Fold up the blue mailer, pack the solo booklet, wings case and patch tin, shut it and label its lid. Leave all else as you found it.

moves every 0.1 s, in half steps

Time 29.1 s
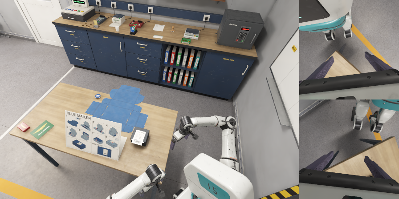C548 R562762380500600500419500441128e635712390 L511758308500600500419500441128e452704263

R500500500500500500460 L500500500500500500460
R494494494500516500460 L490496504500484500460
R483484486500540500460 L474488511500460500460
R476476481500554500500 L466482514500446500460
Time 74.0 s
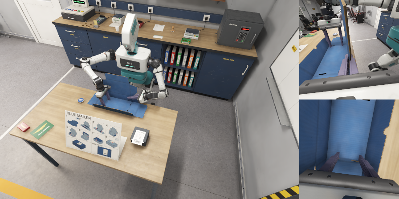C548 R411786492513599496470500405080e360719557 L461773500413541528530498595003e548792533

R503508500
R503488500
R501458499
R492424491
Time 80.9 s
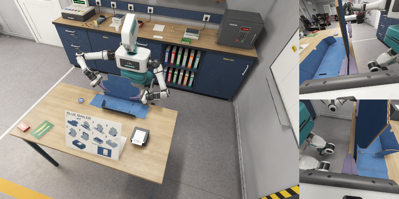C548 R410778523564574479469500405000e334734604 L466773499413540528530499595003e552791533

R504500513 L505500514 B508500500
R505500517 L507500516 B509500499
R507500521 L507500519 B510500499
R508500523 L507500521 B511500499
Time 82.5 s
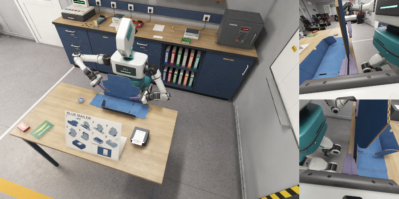C548 R410778523563574478468499405000e326733600 L466773498413540528530499595003e554796527

R508500526 L508500526 B514500499
R509500524 L507500524 B512500499
R508500520 L508502523 B511500499
R507500519 L508500520 B510500500
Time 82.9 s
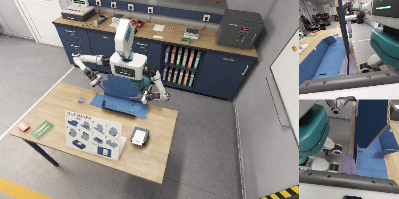C548 R410778522563574478468499405000e325733599 L466773498413540528530499595003e553798526

R507500516 L508500517 B509500500
R505500514 L505500514 B508500499
R505500511 L505502511 B506500499
R503500509 L503502509 B504500500
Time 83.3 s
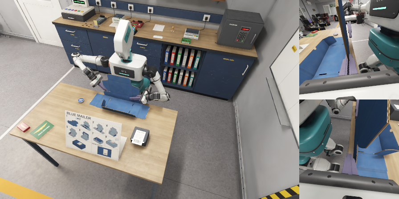C548 R410778522563574478468500405000e325733599 L466773498413540529531499595003e552798525

B503500500
L501500501
hold
hold
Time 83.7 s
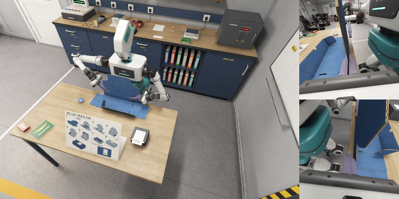C548 R410778522563574478468500405000e325733598 L466773498413540529531498595003e552798525

hold
R499500496 L500500500500500500500
R488500479504500499500
R478500460510500499500
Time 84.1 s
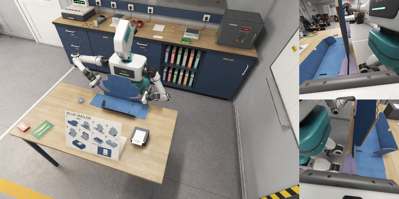C548 R409778520564574479468501405000e324733596 L466772498413540529531499595003e552798525

R485500450521498505500
R495500449529498513500
R507500449529498519500
R518500452529496522500
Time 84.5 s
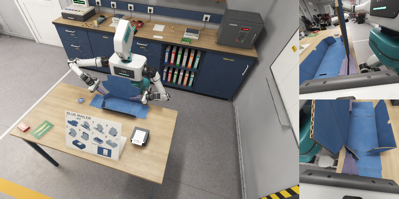C548 R408778509556583498469519407000e324733572 L466773498412540527529499596003e552798526

R528500459531494523500
R535500467531492523500e550472365
R541500477531492523500e562468377 Le500498492
R548504487532490527500
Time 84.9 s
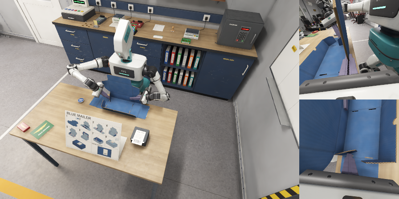C548 R416778502541588523471536411000e334728543 L466773498413540528530499595003e552798526

R550502497526490524500
R551500509519490520500
R548500523510494513500
R542494526
